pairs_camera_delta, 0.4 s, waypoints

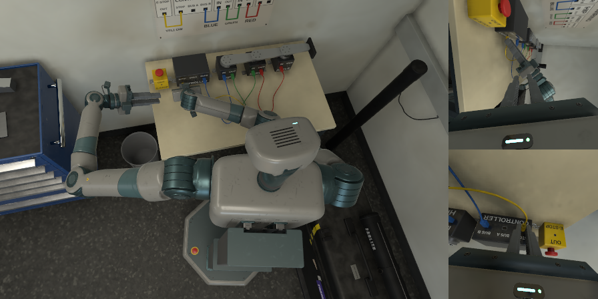R -201 -314 1533, -22 -42 88, -97 19 -15, 13. L -296 -226 1363, 87 -14 47, 30 -60 -74, 24. Base. Camera 1395, 8 -35 -93

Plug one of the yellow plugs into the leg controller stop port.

R: position x=-2 y=-12 z=+3 rotation rx=+0.4 ry=-0.1 rz=+0.1 grip=-13 | L: position x=+0 y=+0 z=+0 rotation rx=+0.1 ry=+0.0 rz=+0.0
